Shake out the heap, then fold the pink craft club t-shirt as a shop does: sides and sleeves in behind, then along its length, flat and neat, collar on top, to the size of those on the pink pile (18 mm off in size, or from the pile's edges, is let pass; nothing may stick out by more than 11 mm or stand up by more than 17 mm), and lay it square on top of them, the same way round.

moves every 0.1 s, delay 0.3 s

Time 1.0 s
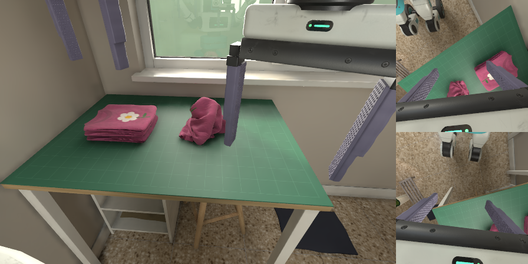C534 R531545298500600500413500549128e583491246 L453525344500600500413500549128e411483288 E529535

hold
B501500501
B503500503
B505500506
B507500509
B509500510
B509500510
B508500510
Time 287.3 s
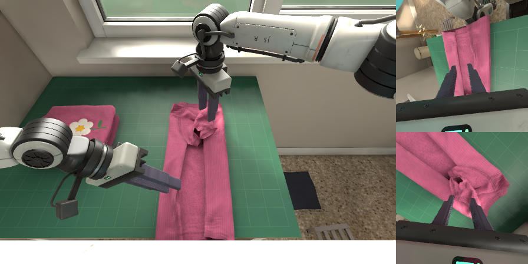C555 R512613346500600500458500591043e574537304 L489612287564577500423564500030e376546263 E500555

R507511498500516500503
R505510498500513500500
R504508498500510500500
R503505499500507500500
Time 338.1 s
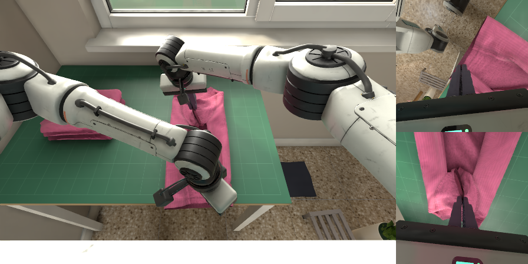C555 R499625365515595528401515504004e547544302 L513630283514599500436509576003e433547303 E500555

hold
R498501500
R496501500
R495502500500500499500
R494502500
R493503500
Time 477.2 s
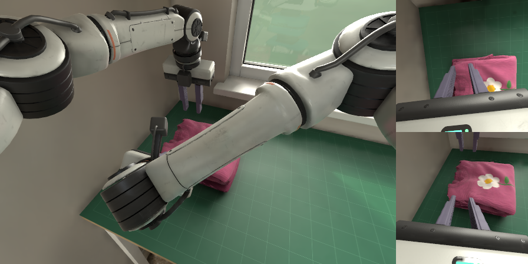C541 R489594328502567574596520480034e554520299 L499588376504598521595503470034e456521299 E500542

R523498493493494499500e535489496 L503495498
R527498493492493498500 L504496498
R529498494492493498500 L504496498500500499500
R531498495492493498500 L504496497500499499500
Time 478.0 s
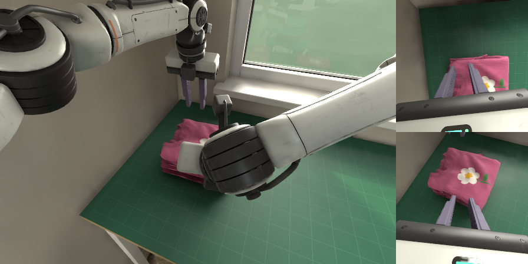C541 R512592322491581557599514495034e589514293 L502584374504598520596502472034e458519298 E500542

R542499497492493498500 L506497495e500494499
R542500498493494498500 L505498496e502494498
R540500499494494498500 L506498496499500499500
R537500499494494498500 L505499496
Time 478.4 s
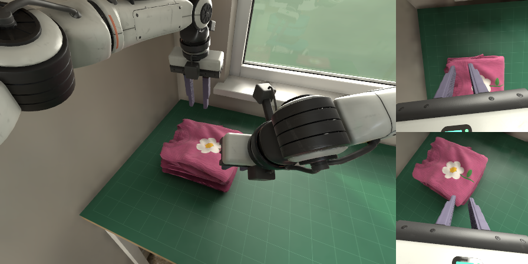C541 R530591320487588546599513504034e611515281 L505582372505598521596501472034e458517297 E500542

R533500499494495498500 L504500497
R528501499496497499500 L504500497500499500500
R523501499497497499500 L504500497
R517500500497498499500
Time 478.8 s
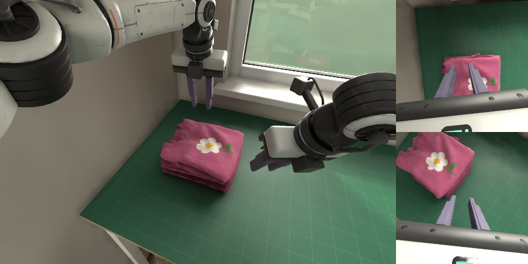C541 R546591320485592537599511512034e625519268 L507582371506598520596500472034e459516297 E500542

R512500501498499499500 L501500499
hold
hold
R500500499
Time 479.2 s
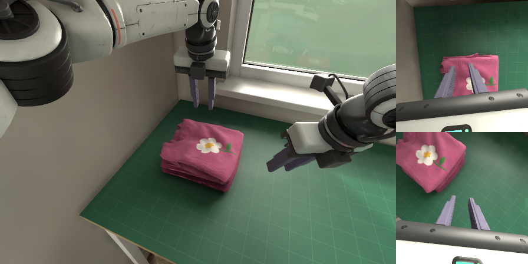C541 R554591319485593533598511514034e630522262 L508582370506598520596500473034e459516297 E500542

hold
hold
R497500499499501500500e497494503
R493500496498502500505
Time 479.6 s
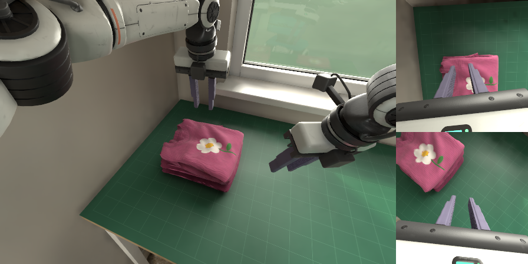C541 R554592319485593533598511514034e630522261 L508582370506598520596500473034e459516297 E500542

R487500493497504500500
R482501490496506499511
R477501488494507499500
R473502487493509500517
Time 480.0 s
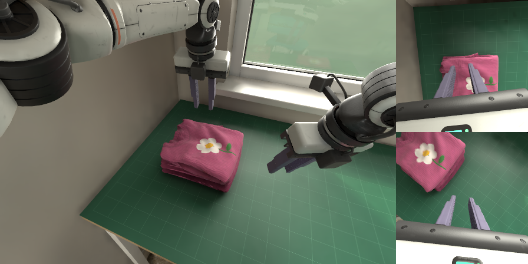C541 R551592318486594531599511511034e628520264 L508582370506598520596500473034e459516297 E500542

R471503488493510500500
R471503490492510500506
R472503492492510500500e470490523
R473503495493509500506
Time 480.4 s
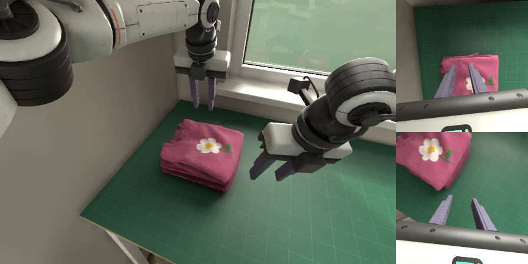C541 R540593312490597523599511497051e617515275 L508582370506598520596500473034e459516297 E500542

R473504498494508500500
R473506501494508501505
R472510504495507502500
R472514505495506502505
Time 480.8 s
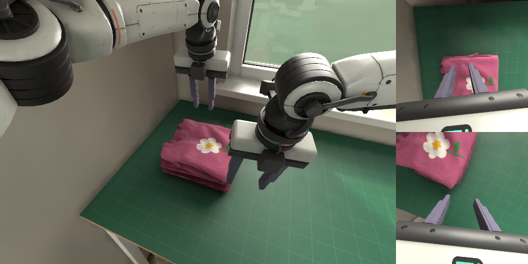C541 R528594310494599513598509482063e604512285 L508582370506598520596500473034e459516297 E500542

R473517505496505502500
R475519506496505501503
R479521506497504501500
R482521506498503501500
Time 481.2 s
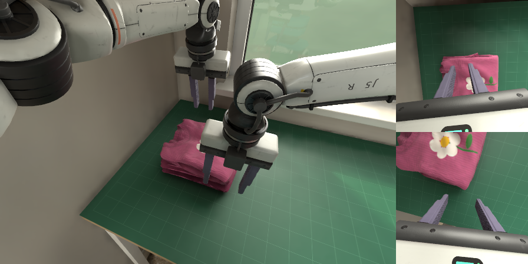C541 R517599312493599507596509472073e595514291 L508582370506598520596500473034e459516297 E500542

R488520507
R492518507
R496514505
R498509503
